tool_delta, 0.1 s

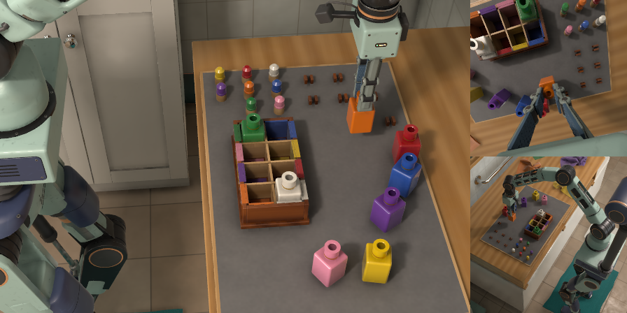R 222 896 920, 1 100 0, -8 0 100, 23. Base. Camera 1037, 0 76 65, 100 0 0

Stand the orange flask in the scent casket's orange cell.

R531477469500501500490 B500500500
